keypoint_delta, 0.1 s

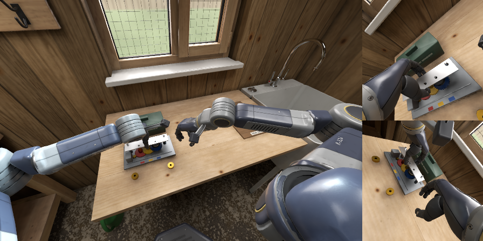R 22 443 337, 0 100 0, -78 0 62, 38, tips 15 20 124, 23 73 125, 6 73 125, -10 40 66, -21 39 60. L -160 471 353, 2 100 -1, 32 -1 -95, 39, tips 15 -20 124, 24 -74 126, 7 -74 125, -10 -43 56, -22 -42 51. Base. Head -18 43. Camera 543, 0 69 72, 100 0 0

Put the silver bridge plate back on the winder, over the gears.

R471526471506499501495499500t500500500i500500500m500500500l500500500 L499496499502499495499499506t500502500i500496500m500496500r500500500l501500500 B500500500
